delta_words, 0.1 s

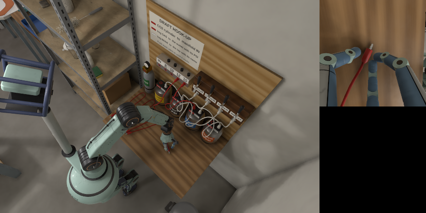R 56 1401 448, 5 90 -42, -97 -5 -22, 20, tips 0 -34 147, 9 5 147, -8 5 146. Base. Camera 1444, 0 87 49, 100 0 0

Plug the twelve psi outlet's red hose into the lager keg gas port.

R left 7 down 9 near 2 tipaway 2 tipleft 1 close 1i500500500m500499500 B500500500
